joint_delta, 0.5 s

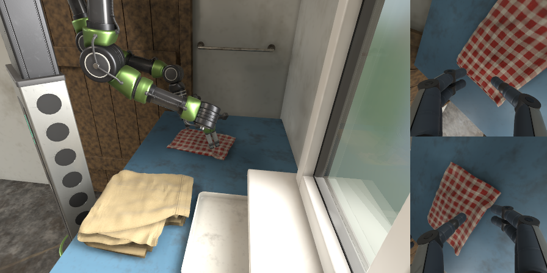R joints 41 -15 82 63 -83 49, 384 -277 99, 42 19 -89, -34 -87 -35, 43, tips 0 -31 146, 12 30 147, -12 30 147. L joints -51 6 73 12 -61 109, 386 -98 109, 34 26 -90, -34 -86 -38, 44, tips 0 31 145, 12 -30 147, -12 -30 147. Torso joints 828. Base. Camera -217 -929 597, 58 66 -48, 76 -65 2

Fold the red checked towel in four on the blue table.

R411512539387450514501t500500500i500500500m500500500 L568527470555564574501t500500500i500500500m500500500 B500500500
